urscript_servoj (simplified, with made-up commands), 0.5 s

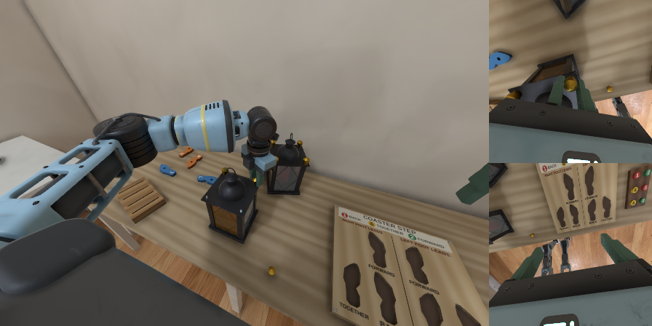R joints -3 141 39 105 134 -81 40, 438 -268 405, 0 0 -100, 0 -100 0, 110. L joints 109 30 -88 88 87 -91 -153, 544 148 188, 0 1 -100, -52 -86 -1, 24. Torso joints 443. Base. Head 23 40. Camera 171 33 593, 70 30 -65, 39 -92 0
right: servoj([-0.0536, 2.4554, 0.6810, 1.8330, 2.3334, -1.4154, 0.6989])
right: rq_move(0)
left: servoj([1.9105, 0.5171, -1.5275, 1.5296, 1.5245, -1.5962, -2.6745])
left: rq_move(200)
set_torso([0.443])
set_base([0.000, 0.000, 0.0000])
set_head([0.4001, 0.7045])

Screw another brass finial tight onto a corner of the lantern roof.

left: servoj([1.9052, 0.5146, -1.5197, 1.5213, 1.5270, -1.6037, -2.9200])
left: rq_move(166)
set_base([0.000, 0.000, 0.0001])
